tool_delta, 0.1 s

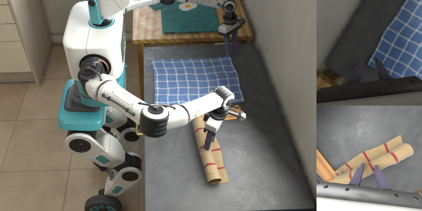R 188 1151 900, -11 99 -1, -46 -6 -89, 37. L 363 1155 1499, 14 98 -15, -73 0 -68, 42. Base. Camera 1962, -1 72 70, 100 1 0

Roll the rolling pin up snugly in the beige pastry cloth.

R526483499500501500500 L500500500500500500500 B500500500
